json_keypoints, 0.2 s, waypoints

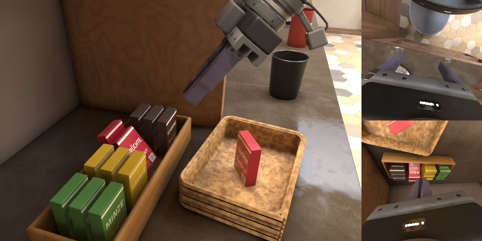R 157 -743 193, 22 -58 -79, 94 35 0, 8. L 390 -29 228, 0 0 -100, 0 100 0, 110. Camera 563 -631 398, -81 -27 -52, -31 95 0
{"right": {"points": [130.7, -673.1, 287.1, 143.3, -747.6, 192.8, 169.9, -737.6, 192.7]}, "left": {"points": [389.7, -29.5, 347.7, 389.6, 35.7, 227.8, 389.6, -94.3, 227.5]}}

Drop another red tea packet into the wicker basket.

{"right": {"points": [137.9, -695.8, 271.0, 122.5, -776.1, 176.7, 188.9, -759.4, 176.4]}, "left": {"points": [389.8, -29.9, 347.6, 389.7, 35.2, 227.7, 389.7, -94.8, 227.5]}}
